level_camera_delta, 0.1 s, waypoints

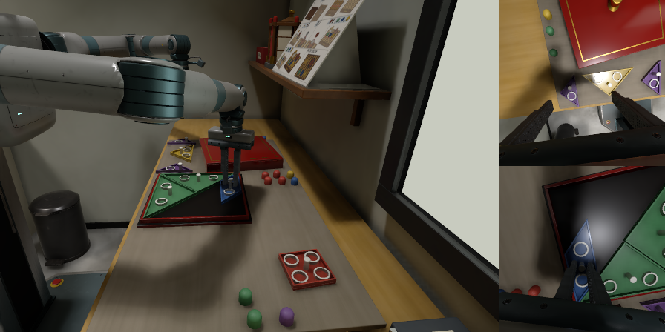R -43 400 789, 0 100 -1, -97 0 23, 22. L -270 277 1179, 0 100 0, 12 0 -99, 128. Base. Camera 1247, 2 40 92, 100 -4 0

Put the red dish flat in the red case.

R500490500500499500500 L500499499500500500500 B500500500
